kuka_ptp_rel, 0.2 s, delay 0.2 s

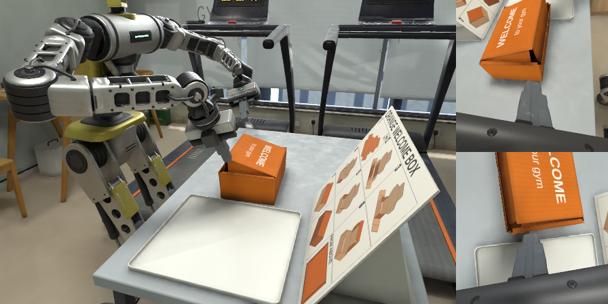R joints 59 63 -68 108 86 -61 -60, 453 -205 894, 22 44 -87, 95 10 29, 0. L joints 52 67 -75 118 97 -32 -63, 404 121 899, 27 -75 -60, -94 -5 -35, 0. Torso joints 409. Base. Camera 706 -935 1219, -30 88 -38, 95 32 -1

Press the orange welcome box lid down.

R: PTP_REL {A1 4.36, A2 -9.78, A3 -2.82, A4 -1.94, A5 -4.32, A6 -9.69, A7 10.07}
R: GRIP(0.5)
L: PTP_REL {A1 0.01, A2 -0.11, A3 -0.04, A4 -0.07, A5 -0.13, A6 -0.01, A7 0.10}
